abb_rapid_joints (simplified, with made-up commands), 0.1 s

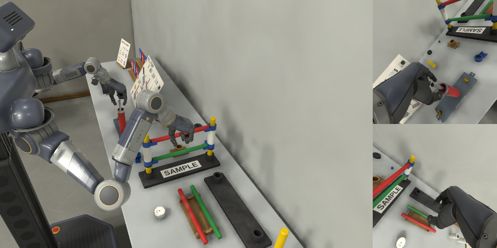R joints 46 68 -45 98 47 -102 24, 541 -271 344, 0 0 -100, 100 -1 0, 17, tips 15 24 124, 15 70 125, 6 44 74, -10 40 66, -22 39 59. L joints 91 60 -82 118 65 -73 2, 413 297 210, -1 0 -100, -94 34 1, 18, tips 15 -24 125, 15 -69 126, 7 -44 74, -10 -40 66, -21 -39 60. Torso joints 601. Base. Camera 238 -1019 1012, 32 74 -59, 93 -38 2
T_ROB_R: MoveAbsJ [45.5,68.1,-44.9,97.6,46.8,-101.8,23.9], v10, fine, tool0;
T_ROB_R: g_MoveTo 17.4;
T_ROB_R: Set_thumb [15.1,24.3,124.5];
T_ROB_R: Set_index [14.8,69.7,125.5];
T_ROB_R: Set_middle [6.5,43.8,74.2];
T_ROB_R: Set_ring [-9.8,39.8,65.9];
T_ROB_R: Set_little [-21.7,39.3,59.4];
T_ROB_L: MoveAbsJ [90.6,60.3,-82.4,118.4,65.0,-73.0,1.8], v10, fine, tool0;
T_ROB_L: g_MoveTo 17.7;
T_ROB_L: Set_thumb [14.9,-23.7,124.7];
T_ROB_L: Set_index [14.8,-69.3,125.9];
T_ROB_L: Set_middle [6.6,-43.6,73.8];
T_ROB_L: Set_ring [-10.2,-40.2,65.9];
T_ROB_L: Set_little [-21.4,-39.3,59.6];
Set_torso [601.0];
Set_base [0.0,0.0,0.0];

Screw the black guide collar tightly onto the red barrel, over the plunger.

T_ROB_R: g_MoveTo 16.9;
T_ROB_R: Set_thumb [14.5,23.7,124.6];
T_ROB_R: Set_index [14.6,69.4,125.5];
T_ROB_R: Set_middle [6.4,44.0,74.3];
T_ROB_R: Set_ring [-9.9,39.8,65.9];
T_ROB_R: Set_little [-21.5,39.0,58.5];
T_ROB_L: MoveAbsJ [88.5,63.3,-77.8,119.0,68.4,-75.9,4.0], v200, fine, tool0;
T_ROB_L: Set_thumb [14.7,-23.9,124.6];
T_ROB_L: Set_index [14.6,-68.9,125.9];
T_ROB_L: Set_middle [6.5,-43.7,74.1];
T_ROB_L: Set_ring [-10.3,-40.1,65.9];
T_ROB_L: Set_little [-21.0,-39.4,59.7];
Set_base [-0.1,-0.1,0.0];
